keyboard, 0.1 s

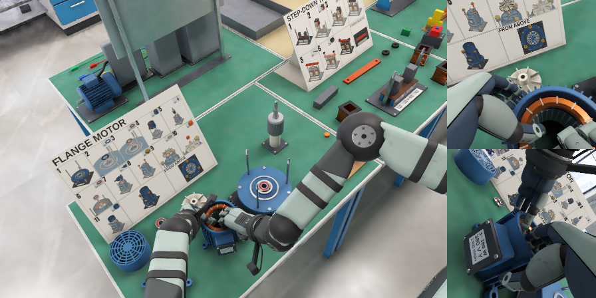R -57 829 402, -19 96 21, -76 -28 59, 42, tips 13 12 105, 17 67 105, 4 67 105, -10 68 102. L -131 830 449, 51 83 25, 72 -25 -65, 44, tips 13 -11 104, 18 -67 105, 3 -67 105, -10 -68 102. Base. Camera 902, -7 77 64, 100 10 0

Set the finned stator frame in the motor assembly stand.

R> x1 thumb 0 1 0 index 0 -1 0 middle 0 -1 0 L> x1 index 0 1 0 ring 0 1 0
